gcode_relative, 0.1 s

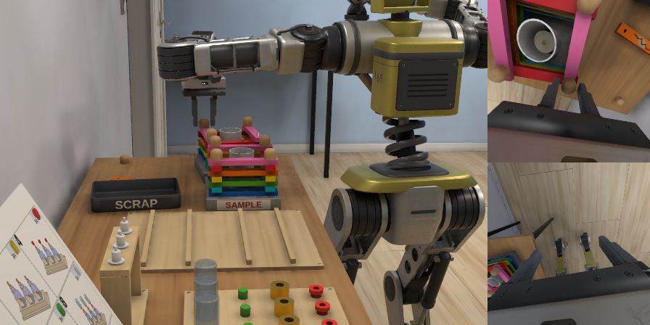R 402 -31 243, 0 0 -100, 0 -100 0, 110. L 296 425 122, 0 0 -100, 1 100 0, 35. Base. Camera -1422 656 509, 94 -19 -28, -19 -98 1

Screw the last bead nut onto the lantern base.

T2 G91 G1 X0.0 Y0.0 Z0.0 A0.0 B0.0 C8.8 S35.5
